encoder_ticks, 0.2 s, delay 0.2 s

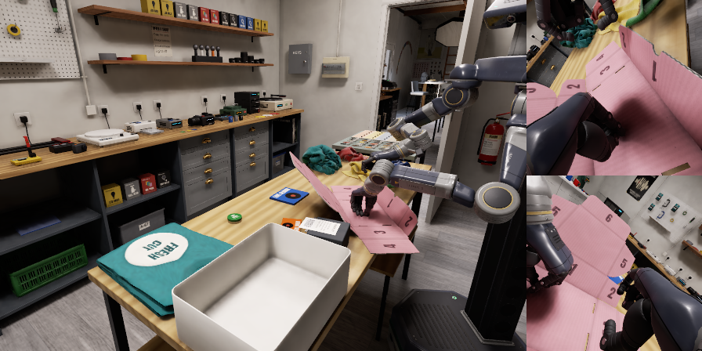R joints 48 52 -120 122 -15 -84 87, 427 -84 920, 37 1 -93, 93 2 37, 28, tips 16 18 106, 16 77 108, 6 44 74, -10 40 66, -22 39 60. L joints 39 40 -76 79 68 -65 -54, 468 53 816, 2 -1 -100, -16 99 -1, 0, tips 12 -45 119, 23 -44 124, 2 -47 124, -12 -51 122, -27 -53 110. Torso joints 615. Base. Camera 747 1115 1336, 10 -94 -33, -99 -10 -1
2596,2644,685,3434,1877,1094,3039,28,16,18,106,16,77,108,6,44,74,-10,40,66,-22,39,60,2488,2505,1188,2945,2819,1303,1429,0,12,-45,119,23,-44,124,2,-47,124,-12,-51,122,-27,-53,110,615,0,0,2048

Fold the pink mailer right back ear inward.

2735,2818,844,3486,2302,1203,2852,28,17,17,107,16,77,108,6,44,75,-10,40,66,-22,39,60,2485,2499,1182,2928,2818,1305,1421,0,10,-41,120,26,-53,126,-1,-55,129,-12,-51,122,-27,-53,110,613,0,0,2048
